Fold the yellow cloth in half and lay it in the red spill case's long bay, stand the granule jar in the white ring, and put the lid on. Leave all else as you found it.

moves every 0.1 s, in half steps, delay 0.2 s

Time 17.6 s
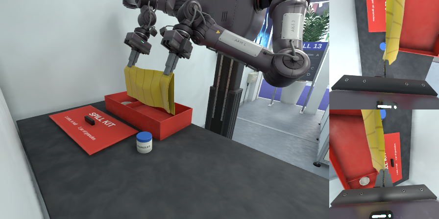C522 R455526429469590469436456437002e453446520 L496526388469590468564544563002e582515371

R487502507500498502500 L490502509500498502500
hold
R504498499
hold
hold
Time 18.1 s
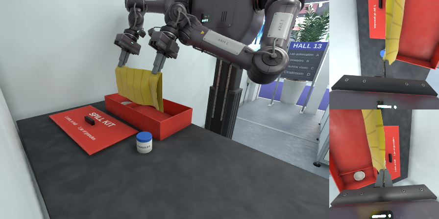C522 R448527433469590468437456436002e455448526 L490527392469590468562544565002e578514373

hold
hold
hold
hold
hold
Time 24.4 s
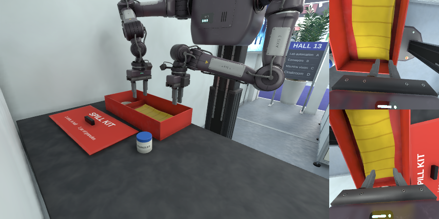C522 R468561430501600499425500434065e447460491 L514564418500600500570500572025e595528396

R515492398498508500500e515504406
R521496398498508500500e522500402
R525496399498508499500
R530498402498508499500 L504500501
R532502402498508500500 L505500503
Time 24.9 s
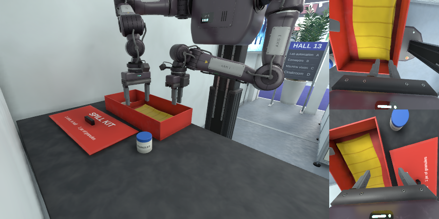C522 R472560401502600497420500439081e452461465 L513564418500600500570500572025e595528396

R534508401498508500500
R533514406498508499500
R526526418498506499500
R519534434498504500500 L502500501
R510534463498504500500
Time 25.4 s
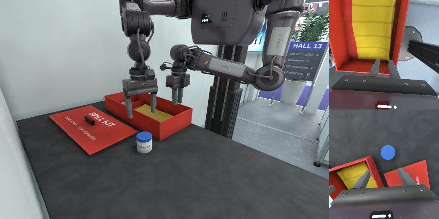C522 R480563374504600496416501446081e466466442 L514564418500600500570500572025e595528396

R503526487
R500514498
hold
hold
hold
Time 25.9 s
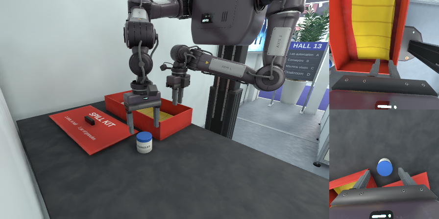C522 R482570367504600495415501448081e472470437 L514564418500600500570500572025e595528396

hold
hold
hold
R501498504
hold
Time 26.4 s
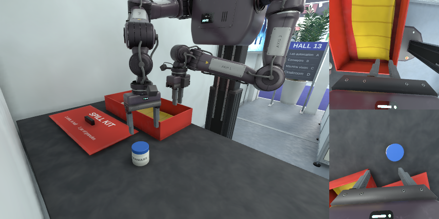C522 R482570367503600495415500448081e472470437 L514564418500600500570500572025e595528396

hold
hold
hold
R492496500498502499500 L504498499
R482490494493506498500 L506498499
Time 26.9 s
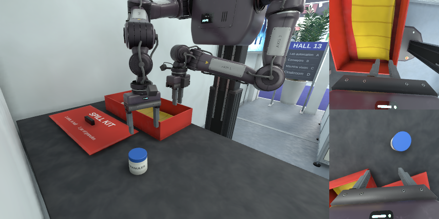C522 R482570367503600495415500448081e472470437 L514564418500600500570500572025e595528396

R473480490491510496500 L502496501500502500500
R468472487488512495500 L498496507500504500500
R475474490488510495500 L492496510
R486478493491506498500 L492496510
R495488497496504499500 L496496507
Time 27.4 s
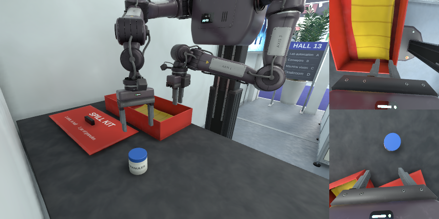C522 R476565364506599487411500454081e467469442 L514564419500600500571500571025e594528396

R500494500
Re503494495
hold
hold
hold
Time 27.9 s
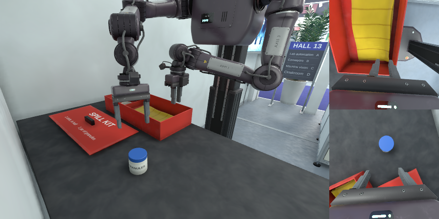C522 R474563363507598484410500456081e466467443 L512563420500600500571500570025e593528396

hold
R502500501
L502500501
R502500501
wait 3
B503500505
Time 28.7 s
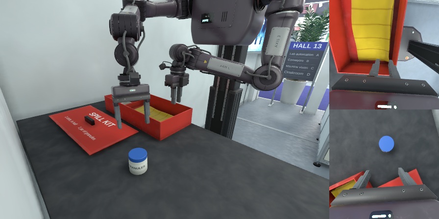C522 R474564363507599484410500456081e466468443 L513563420500600500571500571025e594528396

B510501519
B518502535
R501502496 B522503543
B520503538
B512501522
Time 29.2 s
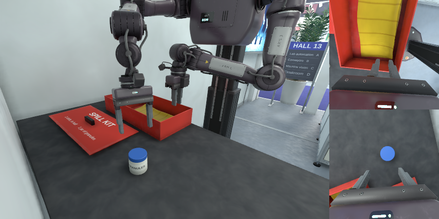C522 R480563349509598485414500449081e464468428 L513563409500600500564500577025e595528393

hold
hold
hold
L498500500
hold
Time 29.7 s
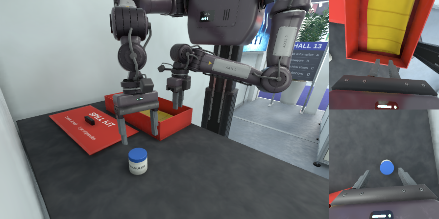C522 R483563344509598485416499445081e463467422 L513563406500600500561500579025e597528391

hold
hold
hold
hold
R501500504
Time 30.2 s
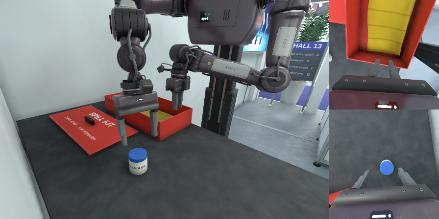C522 R482564343509599486416500445081e464468422 L513564404500600500561500579025e596528392

R498510499
R495522495498502499500
R495526495
R493522498498502499500
R500512498498502499500
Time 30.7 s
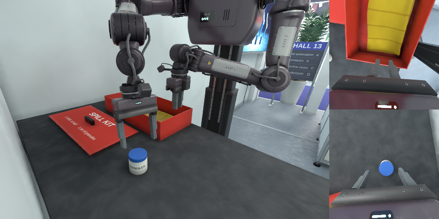C522 R481568342510598484416500446081e465470421 L513564404500600500561500579025e596528392

hold
R502498501
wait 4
R502496501
hold
hold
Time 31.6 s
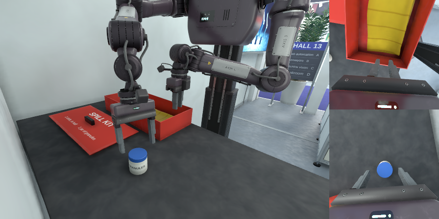C522 R481569342510598483415500447081e465471421 L513564405500600500561500579025e596528392

hold
R500510502
R500524500
R502532501
R502532501
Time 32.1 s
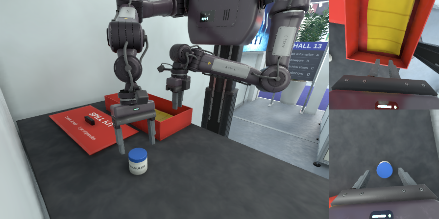C522 R480572342510598484415500447081e466473421 L513564405500600500561500579025e596528392

R500530502
R500528502500500500464
R500518502
R502510501
R503504503
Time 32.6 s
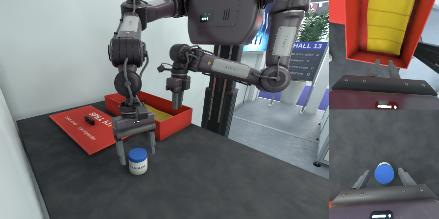C522 R480580342510598484415500447081e470477420 L513564405500600500561500579025e596528392

hold
hold
hold
hold
hold
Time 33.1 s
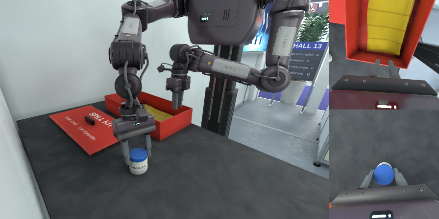C522 R481581342510598484415500447053e470478420 L513564405500600500561500579025e596528392

R502498501500500500490
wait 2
R497480505
R490462511
R473446525
R455440544
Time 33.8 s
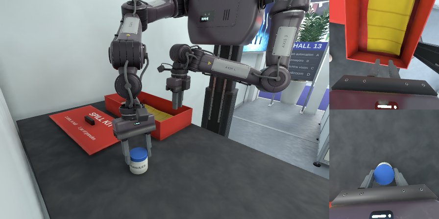C522 R480578342510598484415500447053e467476421 L513564404500600500561500579025e596528392

R443442563e432458561
R442448576e435460571
R446456585500500500500e439468582
R453460589e447474589
R461466596e455478589
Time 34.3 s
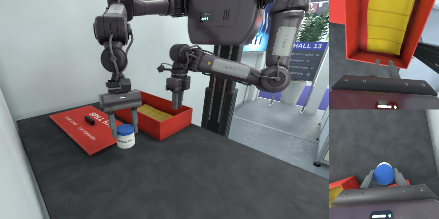C522 R466564357510598483415500447053e449465440 L513563405500600500561500579025e596528392

R468468598e464480591
R473474603e472482597
R476476605e480484597
R480480606e488484604
R482482605
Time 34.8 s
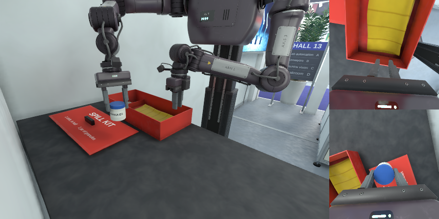C522 R456555384510598483415500447053e439460468 L513563405500600500561500579025e596527392

R486486606
R487488608
R489492610
R491494609
R491496607
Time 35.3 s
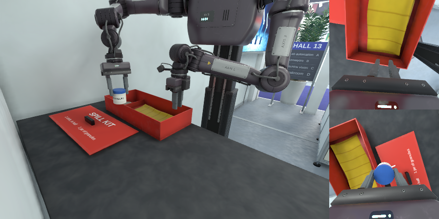C522 R450551417510598483415500447053e441457498 L513564405500600500561500579025e596528392

R491498607
R491502609
R491504609
R491508607
R489512599e560496560
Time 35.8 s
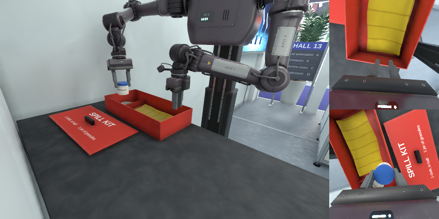C522 R447552444510598483415500447053e456456526 L513564405500600500561500579025e596528392

R489512577e545500541
R491508549
R495504524
R501500506
hold
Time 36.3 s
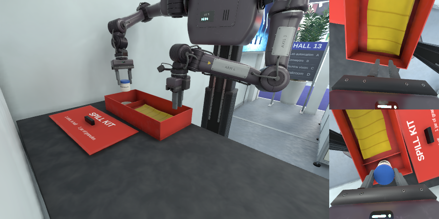C522 R444555465511598483415500447053e468455536 L513564405500600500561500579025e596528392

hold
hold
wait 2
R504498499 L504498499
hold
hold
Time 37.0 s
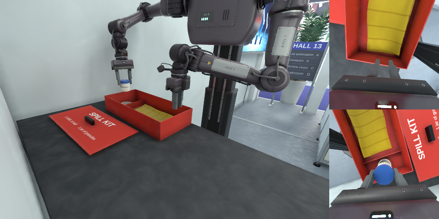C522 R444555465510598483415500447053e468455536 L513563405500600500561500579025e596528392

hold
R502520500
R502544500
R502554500 L502500500
R502554500
R502546501
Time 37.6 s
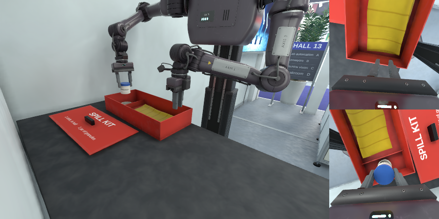C522 R444563465511598483415500447053e464455533 L513563405500600500561500579025e596528392

R502536501
R502528501
R502522501
R504520501
R502518500
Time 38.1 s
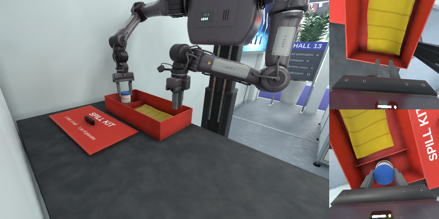C522 R444574465511598483415500447053e459456528 L513563405500600500561500579025e596528392

R502514500
R502512500
R502508501
R504506499
hold
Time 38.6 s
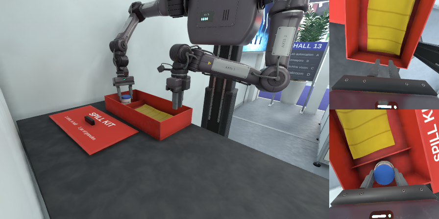C522 R444578465510598483415500447053e456457526 L513564405500600500561500579025e596528392

R502500501
hold
hold
R502500501500500502521
hold
hold
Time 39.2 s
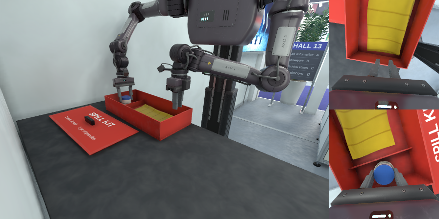C522 R444578465510598483415500447053e456457526 L513564405500600500561500579025e596528392

hold
hold
hold
hold
hold
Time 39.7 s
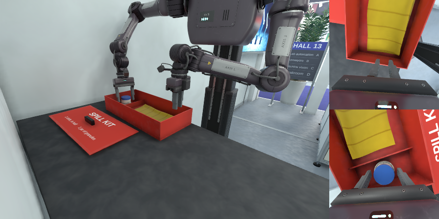C522 R444579465510598483415500447074e456457526 L513563405500600500561500579025e596528392

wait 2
R502480500
R502458500500498500494 L504500499
R498436490 L509498496
R490426476500496500477 L516498488
R475440448500492500500 L526500473
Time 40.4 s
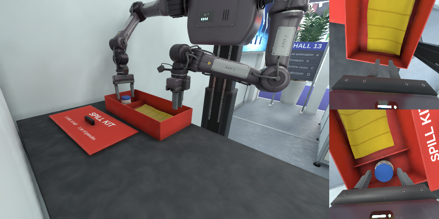C522 R443570464510598483416500446069e460455529 L513563404500600500561500579025e597528392

R463466424500490500495 L536500461
R455484408500488500500 L540500453
R454496404500486500500 L542500453
R454504404500486500500e442508403 L545500454
R455508408500486500500 L547498454
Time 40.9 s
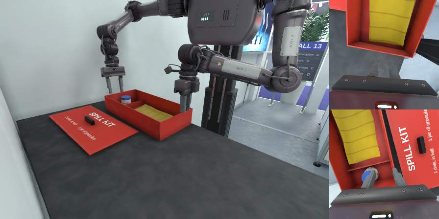C522 R433562444512598484422500438050e449458515 L522564394500600500561500579025e607528390

R453514408500486500500 L548498452
R458526409500488500500 L548500452
R459536413500488502500 L546500450
R463542421499488502500 L544500452
R473536441498490500500 L537500465
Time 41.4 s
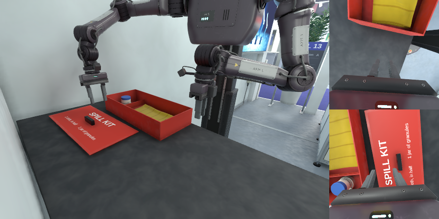C522 R420568418515598487430501428050e439462485 L535564380500600500561500579025e619526391

R484526467500494500500e504514437 L525500477
R492512485 L514498490
hold
hold
hold
